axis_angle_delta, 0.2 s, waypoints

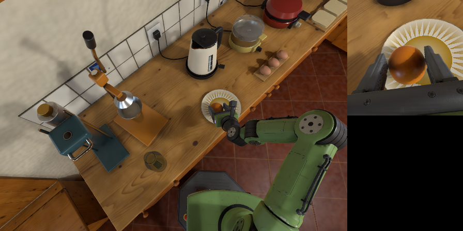R 504 48 941, 77 23 -60, 24 -97 -6, 63. Camera 156 175 1741, 35 10 -93, 5 -100 -8

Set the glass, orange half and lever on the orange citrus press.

position: -0.3 1.0 0.9; rotation: -0.03 -0.11 0.99 1.8; gripper: 4.0
